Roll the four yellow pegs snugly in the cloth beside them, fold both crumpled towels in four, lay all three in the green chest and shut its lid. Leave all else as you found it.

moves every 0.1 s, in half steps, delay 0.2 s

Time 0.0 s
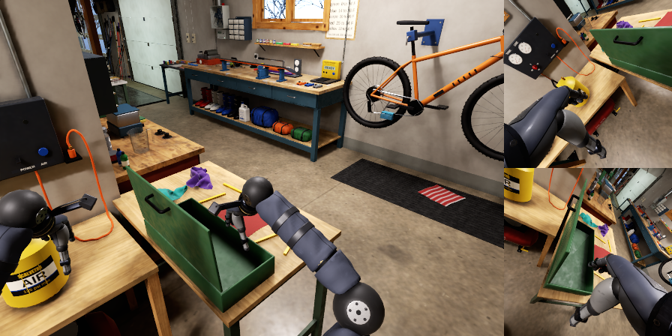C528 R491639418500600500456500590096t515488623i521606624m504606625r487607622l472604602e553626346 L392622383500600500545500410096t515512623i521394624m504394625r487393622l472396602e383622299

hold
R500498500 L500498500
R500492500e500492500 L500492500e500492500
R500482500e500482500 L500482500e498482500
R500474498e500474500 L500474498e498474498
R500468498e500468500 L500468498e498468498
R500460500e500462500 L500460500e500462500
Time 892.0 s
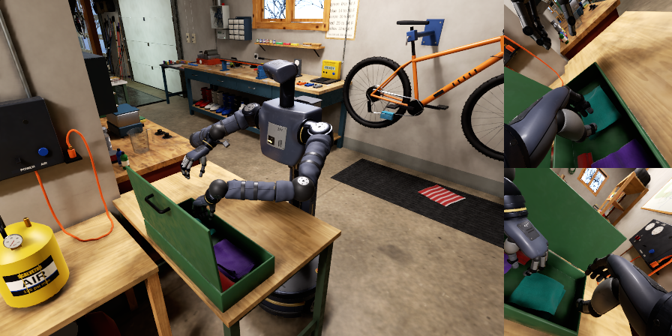C528 R434658544481597483427474437051t515514624i521580625m504580625r488580622l473583609e425652631 L453690511496600504570505429020t514470625i521436626m504436625r488435622l472433610e550646488

R475450471 L538486516
R472452469498500502500 L538490516t501502500i500497500m500498500r500498500l500498500
R472456469 L540494514502498500500
R472458467498498502500 L540498512t500503500m500497500r500497500l500497500
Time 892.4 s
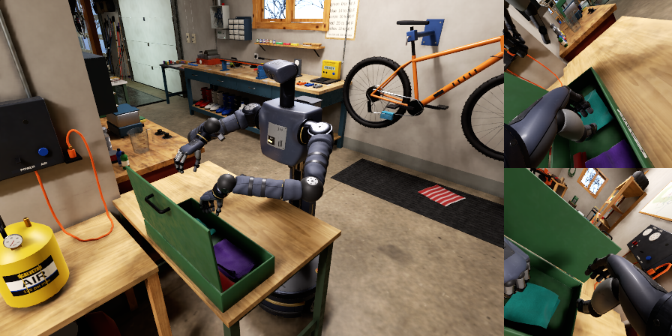C528 R428646536479596481428472437051t515514624i521580625m504580625r488580622l473583609e425646625 L463687515496600503570505429021t515471625i521436626m504435625r488435622l472433610e557645485

R472460465 L542500512502498502500t500503500i500497500m500497500r500497500l500497500
R470462465 L542500512502498504500t500503500r500497500
R470464465e501466476 L542500512502498502500t500504500i500497500m500497500r500497500l500497500
R470466463498498502500 L542500512502498502500e544492493
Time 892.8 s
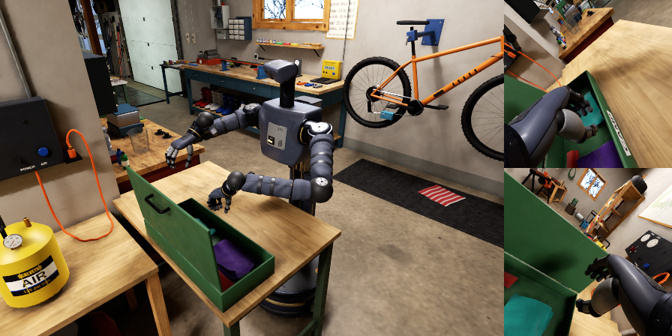C528 R423639530479596481428471436051t515514624i521580625m504580625r488580622l473583609e425640619 L470686517495600505572507430027t515474625i521432626m504432625r487431622l472429610e567645483

R466466462 L541500510502496502500t500504500i500496500m500496500r500497500l500496500
R465466460 L543500509504496502500
R465468458498498502500 L543502509504498502500t500504500i500496500m500496500r500496500l500496500
R463472458 L543502507502498502500
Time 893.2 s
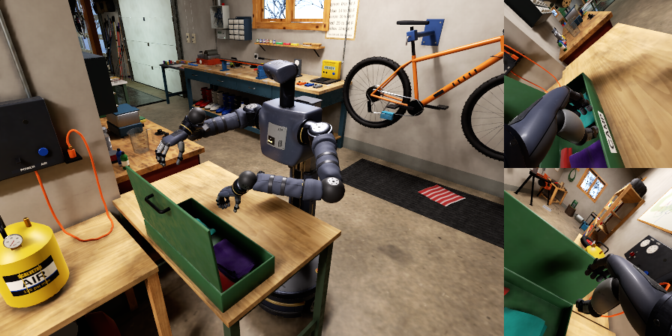C528 R415630520479596480429471436051t515514624i521580625m504580625r488580622l473583609e426633613 L480686520493600506573510433036t515478625i521428626m504428625r487428622l472425610e577644482

R461480458 L543502507502498502500t500504500i500496500m500496500r500496500l500496500
R461488458498500502500 L545504507502498502500m500498500
R457496454 L545504507502498502500t500504500i500496500m500496500r500496500l500496500
R452502451 L545504505502496502500m500498500
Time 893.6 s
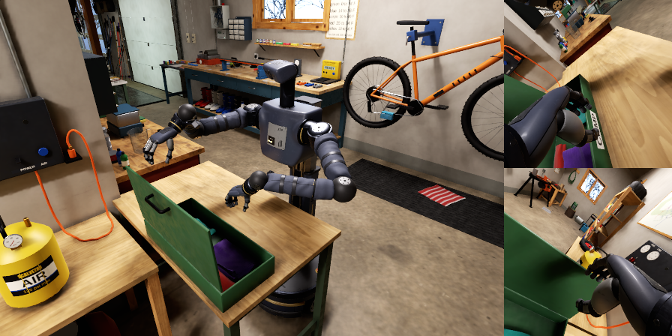C528 R408626512478595480430470435051t515514624i521580625m504580625r488580622l473583609e429628606 L489687521491599508574512434043t515482625i521424626m504424625r487424622l472422610e587644483

R455508455498500500500 L545504505502496504500t500504500i500496500m500496500r500496500l500496500
R462512462t501501500r500499500l500499500 L547506505502498504500
R475522475i500499500m500499500 L547506505502498502500t500504500i500496500m500496500r500496500l500496500
R486534485i499500500m500500501r500498500l500498500 L545506503502498502500
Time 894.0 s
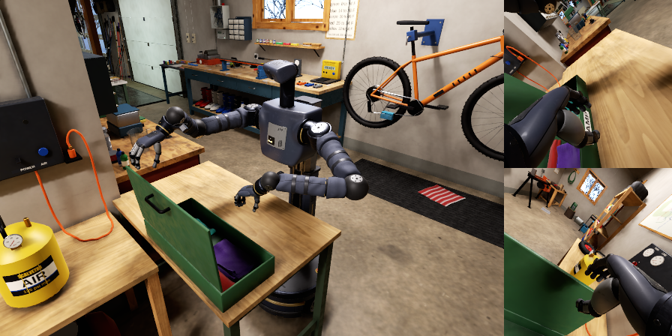C528 R398627502478595479430470435051t515514624i521580625m504580625r488580622l473583609e434625599 L498688523489599509575514436051t515486625i521420626m504420626r487420622l472417610e599642485

R491548493t500505500i500498500m500499500 L543508503502498502500t500504500i500496500m500496500r500496500l500497500
R494556497t500501500i500498500m500498500 L540508502502498502500t501504500r500497500
R496546498t500505500i500497500e495522509 L528506501502498500500
R498530500t500499500i500499500 L516504500m500499500
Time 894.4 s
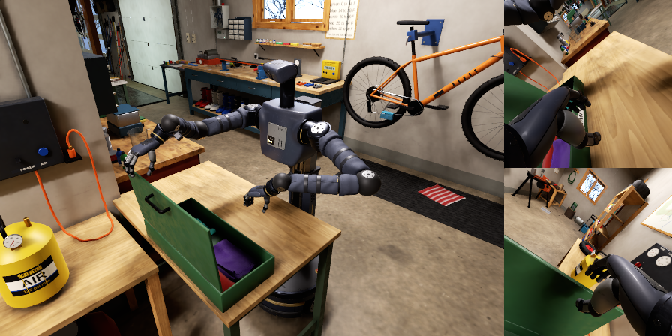C528 R395635499478595479430469435048t515517624i521579625m504580626r488579622l473581609e434630598 L508689523487599510576517437059t514490625i521416626m504416626r487416622l472413610e610639488

R500514500 L508502501
hold
hold
hold
